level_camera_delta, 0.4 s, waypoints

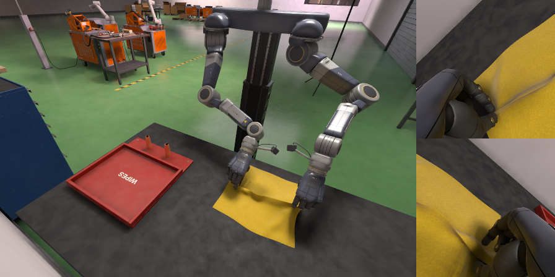R 142 635 537, -11 98 -16, -53 -19 -82, 15, tips 13 26 124, 15 68 125, 6 43 74, -10 40 66, -21 39 60. L 336 597 417, 0 100 0, 54 0 84, 0, tips 19 -39 123, 21 -53 124, 7 -45 62, -10 -43 56, -22 -42 51. Base. Camera 654, 2 59 80, 100 -3 0

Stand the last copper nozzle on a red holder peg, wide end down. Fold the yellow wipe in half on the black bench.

R539501471506500495501t503499501i499500500m500500500r500500500l500500500 L500501499500500500500t499482492i498517492m500500500r500500500l500500500 B500500500
